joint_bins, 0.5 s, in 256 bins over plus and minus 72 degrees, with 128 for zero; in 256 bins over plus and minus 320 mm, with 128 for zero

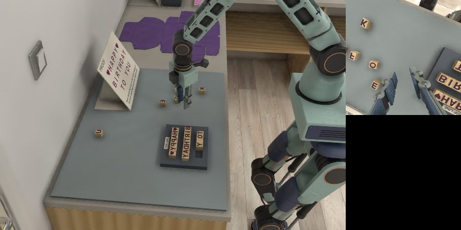R joints -6 37 -11 110 -6 34 142, 484 -73 895, -2 -17 -99, -64 76 -11, 32. Torso joints 400. Base. Camera 437 1048 1793, 6 -75 -65, -100 -8 1

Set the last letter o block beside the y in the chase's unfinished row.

157 142 131 107 154 133 126 60 128 128 128 128
